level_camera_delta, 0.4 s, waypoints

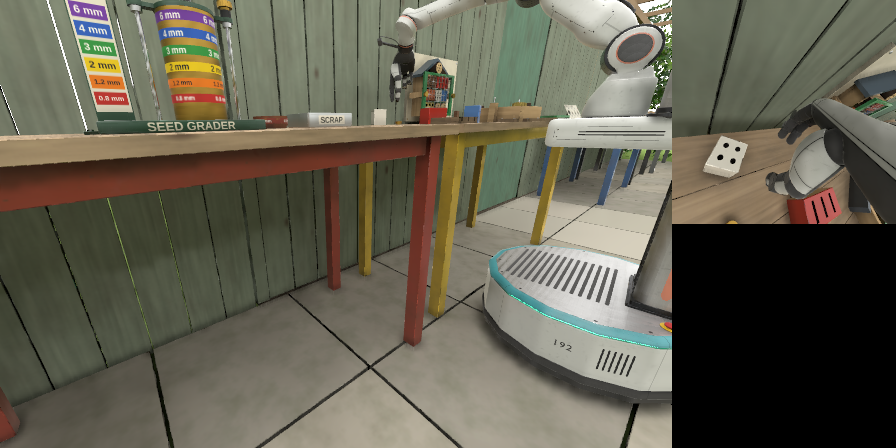R 292 -120 1468, 1 100 0, 7 0 100, 71, tips 21 21 177, 34 113 178, 9 112 178, -14 57 93, -30 55 84. Base. Camera 807, -1 33 94, 100 2 0

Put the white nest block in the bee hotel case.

R413521477500477502501t500500500i500500500r500500500l500500500
